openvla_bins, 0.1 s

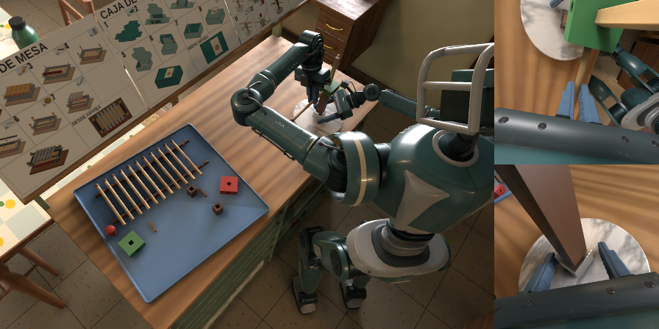R 279 -200 1396, -87 32 38, -7 -84 53, 67. L 226 -224 1227, 16 70 69, 74 38 -56, 9. Base. Camera 1916, 4 -54 -84

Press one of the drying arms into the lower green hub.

128 128 128 128 128 128 154 127 129 127 128 128 127 0 128 128 128
